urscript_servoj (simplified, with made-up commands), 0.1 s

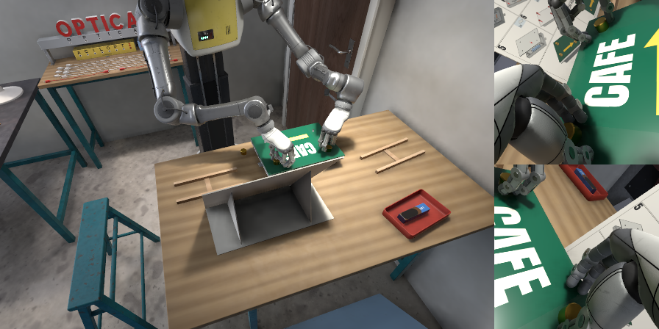R joints 41 18 -52 91 21 -70 38, 673 1 79, -1 0 -100, 90 43 -1, 41, tips 13 15 135, 25 73 135, 6 73 135, -11 43 71. L joints 32 28 -18 88 59 -78 -36, 682 212 81, 1 0 -100, -46 89 0, 33, tips 15 -28 134, 26 -73 135, 6 -82 137, -11 -43 71. Torso joints 830. Base. Camera 1282 -437 819, -63 30 -71, 47 88 -4
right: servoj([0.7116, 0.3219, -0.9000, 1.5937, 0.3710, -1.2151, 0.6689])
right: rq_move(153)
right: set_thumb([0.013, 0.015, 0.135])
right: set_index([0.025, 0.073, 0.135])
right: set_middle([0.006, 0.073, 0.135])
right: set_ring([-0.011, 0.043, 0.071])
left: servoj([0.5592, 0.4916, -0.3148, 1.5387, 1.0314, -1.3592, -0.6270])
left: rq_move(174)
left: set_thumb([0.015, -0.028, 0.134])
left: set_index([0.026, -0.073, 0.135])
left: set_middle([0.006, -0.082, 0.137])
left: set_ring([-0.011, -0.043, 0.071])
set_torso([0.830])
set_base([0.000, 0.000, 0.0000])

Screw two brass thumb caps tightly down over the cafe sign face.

right: servoj([0.6830, 0.3162, -0.9078, 1.6420, 0.3340, -1.2451, 0.6990])
right: rq_move(195)
right: set_thumb([0.016, 0.033, 0.133])
right: set_index([0.025, 0.072, 0.135])
right: set_middle([0.006, 0.072, 0.135])
left: servoj([0.5710, 0.4618, -0.3421, 1.5408, 1.0066, -1.3588, -0.5963])
left: rq_move(193)
left: set_index([0.026, -0.070, 0.135])
left: set_middle([0.007, -0.070, 0.134])
set_base([-0.001, 0.001, 0.0036])
